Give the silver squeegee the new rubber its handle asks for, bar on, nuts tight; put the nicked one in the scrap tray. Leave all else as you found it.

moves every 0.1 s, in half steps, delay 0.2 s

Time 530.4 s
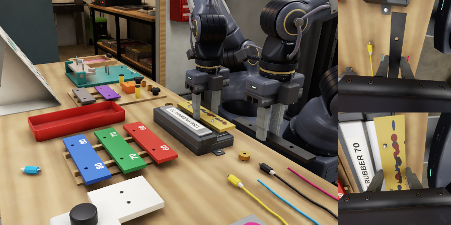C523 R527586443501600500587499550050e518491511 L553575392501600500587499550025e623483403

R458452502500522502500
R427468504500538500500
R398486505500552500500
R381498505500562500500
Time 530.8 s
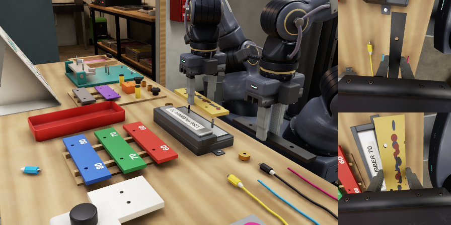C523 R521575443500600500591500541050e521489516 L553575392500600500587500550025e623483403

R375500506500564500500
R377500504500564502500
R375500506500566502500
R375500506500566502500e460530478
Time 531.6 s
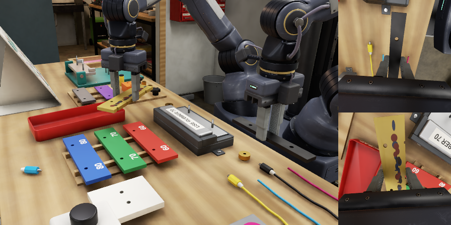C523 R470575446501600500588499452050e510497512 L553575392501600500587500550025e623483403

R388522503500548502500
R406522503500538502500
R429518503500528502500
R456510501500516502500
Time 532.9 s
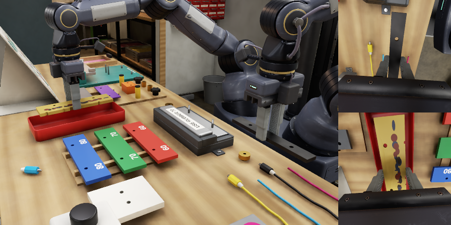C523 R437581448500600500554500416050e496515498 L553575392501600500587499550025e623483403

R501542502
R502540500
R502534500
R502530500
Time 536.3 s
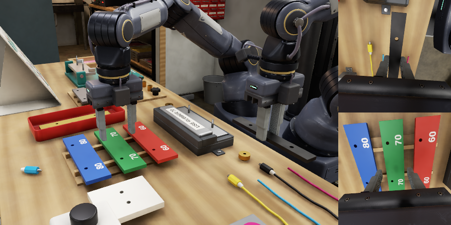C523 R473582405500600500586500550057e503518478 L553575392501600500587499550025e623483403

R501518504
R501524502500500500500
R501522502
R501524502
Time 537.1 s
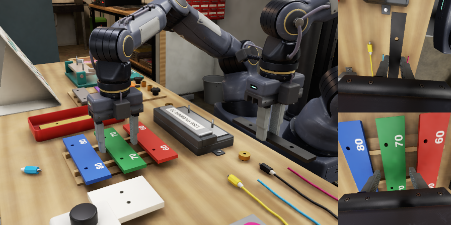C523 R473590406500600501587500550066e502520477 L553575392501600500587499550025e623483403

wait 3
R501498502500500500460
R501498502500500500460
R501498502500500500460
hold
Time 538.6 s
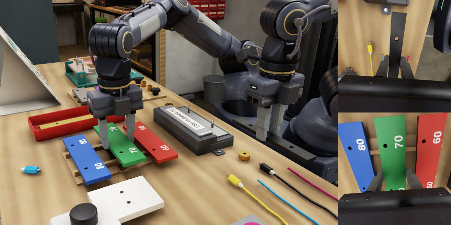C523 R473586406500600500587500550050e502519478 L553575392501600500587499550025e623483403

R589480566
R599490574
R601496575
R601498575
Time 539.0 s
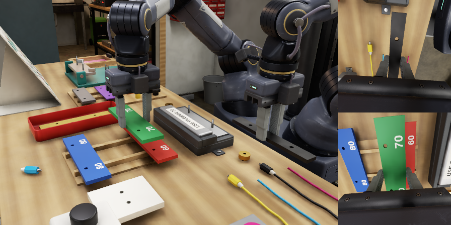C523 R485578414500600500587500550050e505508489 L553575392501600500587499550025e623483403

R601500573
R603498574
R598498570
R592500567
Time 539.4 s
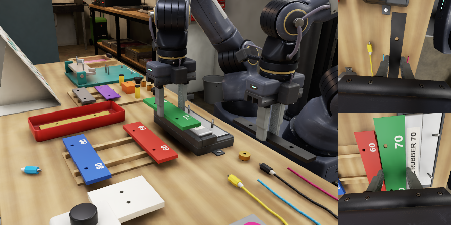C523 R506577428500600500587500550050e513496503 L553575392501600500587499550025e623483403

R572510551
R544522532
R519524513
R507512506500500500500
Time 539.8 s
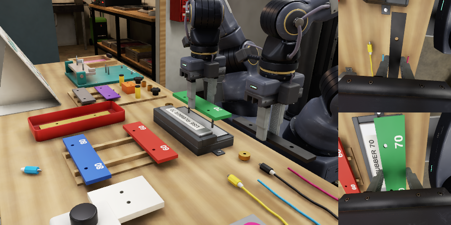C523 R525578441500600500587500550050e522489513 L553575392501600500587499550025e623483403

R503502503
hold
hold
hold
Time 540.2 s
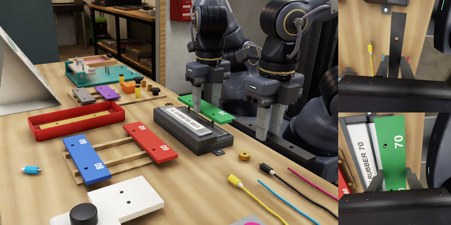C523 R527582443500600500587500550050e522489513 L553575392501600500587499550025e623483403

hold
R500500500
hold
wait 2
R501500502
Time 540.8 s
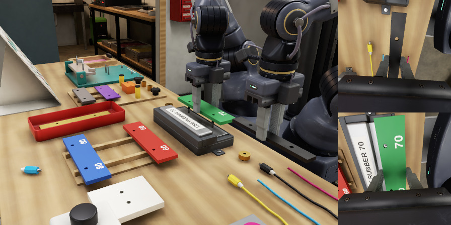C523 R527582443500600500587500550050e522489513 L553575392501600500587499550025e623483403

R500502502
R500504502
R500506502
R501510502
R501510502
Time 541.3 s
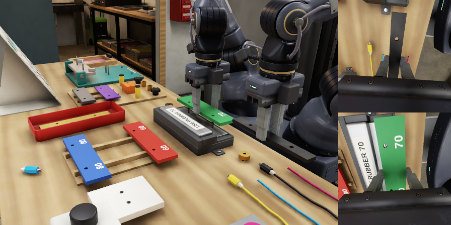C523 R527583443500600500587500550050e521489513 L553575392501600500587499550025e623483403

R502510500
R502506500
hold
hold
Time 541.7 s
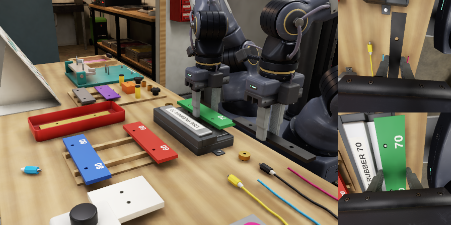C523 R527585443500600500587500550050e521490512 L553575392501600500587499550025e623483403

hold
R501500502
R501502502
hold
R501500502
hold
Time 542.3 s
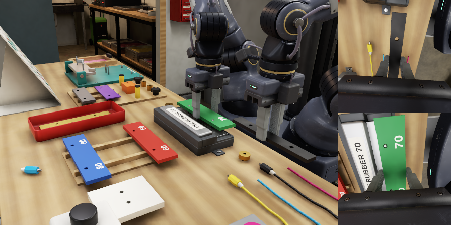C523 R527586443500600500587500550050e521490511 L553575392501600500587499550025e623483403

R500500502
R500500500
hold
R502500500
R501502502
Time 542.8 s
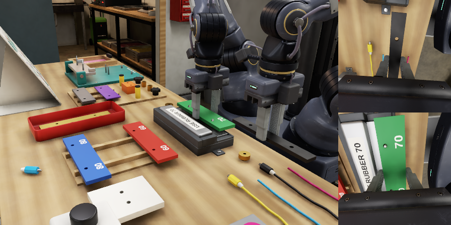C523 R527586443500600500587500550050e520490511 L553575392501600500587499550025e623483403

R501506502
R501510502
R501512502
R502508500
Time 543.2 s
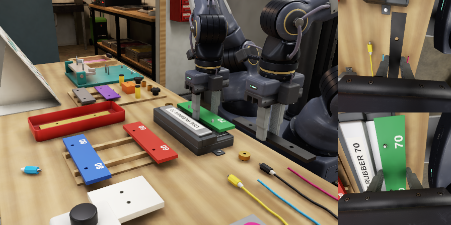C523 R527587443500600500587500550050e520490511 L553575392501600500587499550025e623483403

R502504500
hold
hold
R500502502500500500510
R500502502500500500509
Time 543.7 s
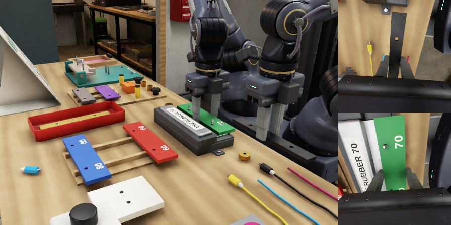C523 R527589443500600500587500550050e520491510 L553575392501600500587499550025e623483403

hold
hold
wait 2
R502492500e497502505
R502478500e501498513
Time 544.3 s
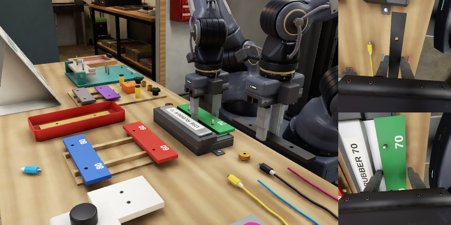C523 R527589443500600501587500550059e519491510 L553575392501600500587499550025e623483403

R501464502e508494518
R501454502
R495456513500486500500
R479464534500460500500
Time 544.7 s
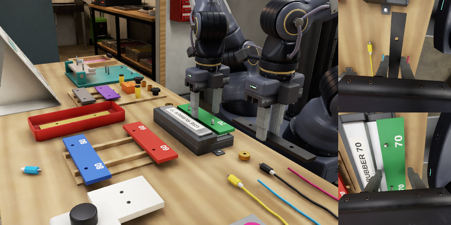C523 R527584443500600500587500550059e520490512 L553575392501600500587499550025e623483403

R463480557500434500500 L495498513
R451492572500414500500 L481500534
R444500581500402500500 L467500556
R446502583500400500500 L457502574
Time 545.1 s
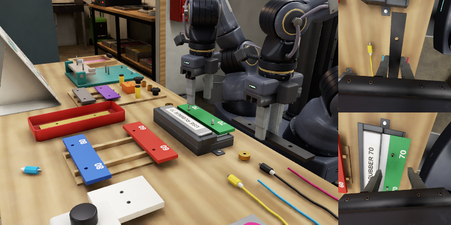C523 R522578451500600500565500576059e523489521 L552575393501600500587499550025e623483403

R446504581500400500500 L449502586500500502500e445488523
R447514579500400500500 L443502597
R449524578500406500500 L439502604
R462528562500426500500 L438504608
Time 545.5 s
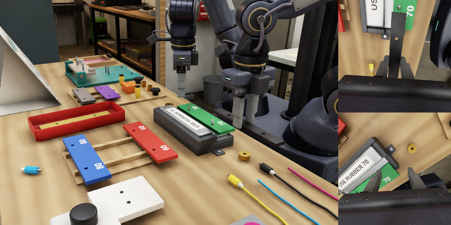C523 R510579469500600500498500600059e530488536 L543576410500600499587500550025e614481406

R473524543500446500500 L437504610
R488514522500472500500 L439504604
L445506593
R502498500501498502500 L463518563
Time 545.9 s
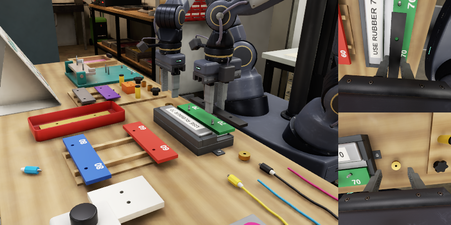C523 R502584480501600500451501587059e534487541 L530577433500600499587500550025e598480415

R502498499 L481528534
L495520511
L502506500
hold
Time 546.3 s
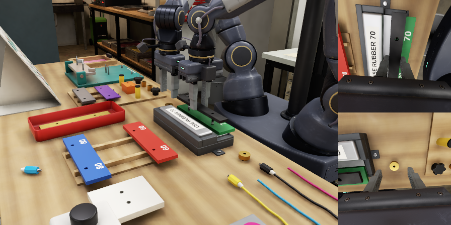C523 R502585481500600500450500586059e534487541 L523582445500600499587500550025e587482423

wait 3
L502498499
R502498499 L503498497
hold
hold
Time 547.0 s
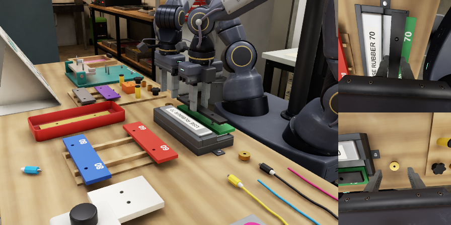C523 R502584481500600500450500587059e534487541 L523582444500600500587500550025e586482423

hold
L502500499
L505502497
L505504497
L502506499e498502508
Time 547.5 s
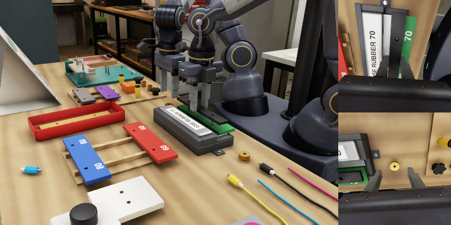C523 R502584480500600500450500586059e533487541 L523582444500600500587500550025e586482423

L502510499
L502510500
L502510499
L502506499
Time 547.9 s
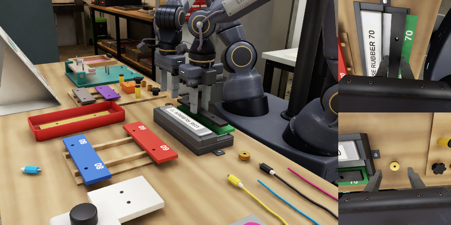C523 R502584480500600500450500587059e534488541 L523584444500600500587500550025e586482424

hold
L502500500
hold
hold
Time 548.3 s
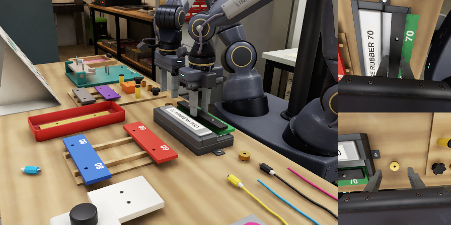C523 R502584480500600500450500587059e534487541 L523585444500600500587500550025e585483424

R502510499500500500484
R502524499 L502500500
R502532499 L502502500
R502532500 L502502499
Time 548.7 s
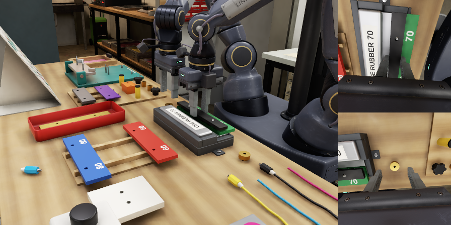C523 R502585480500600500450500586059e533488541 L523586444500600500587500550025e585483425

R504530501 L504500499
R502528500
R502524499 L504502501
R502516500
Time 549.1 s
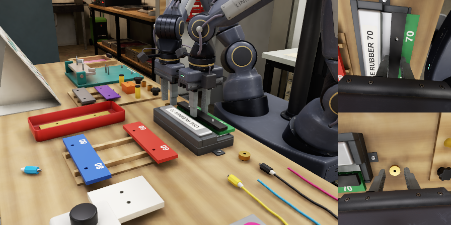C523 R502592480500600500450500586043e528490540 L523586444500600500587500550025e585483425

L502502500
L502504500
R502498499 L502506500
hold
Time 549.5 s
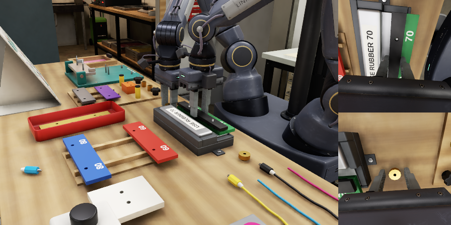C523 R502596480500600500450500587043e524491539 L523586444500600500587500550025e585483425

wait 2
L502502500
L502498500
hold
L500498500
hold
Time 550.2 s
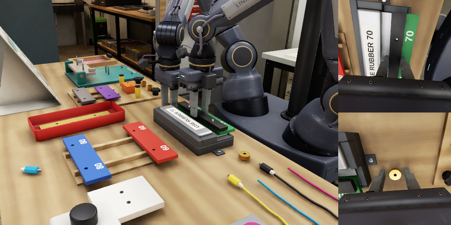C523 R502596480500600500450500587043e524491539 L523586444500600500587500550025e585483424

L502498499
L504500499
hold
L504500501
hold
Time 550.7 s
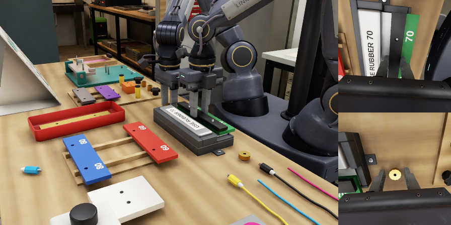C523 R502596480500600500450500587043e524491539 L523586444500600500587500550025e585483424

L502500500
hold
L500502498
hold
L502502500
hold
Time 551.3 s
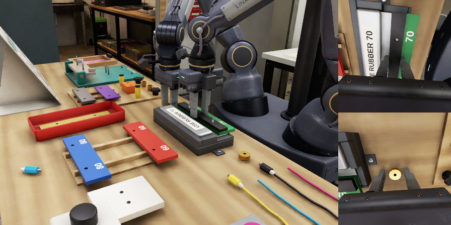C523 R502596480500600500450500587043e524491539 L523587444500600500587500550025e584483425

hold
R502498500500500500460 L502502500500500500512
R502498500500500500460
R502500500500500500460
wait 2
R502498500500500500472
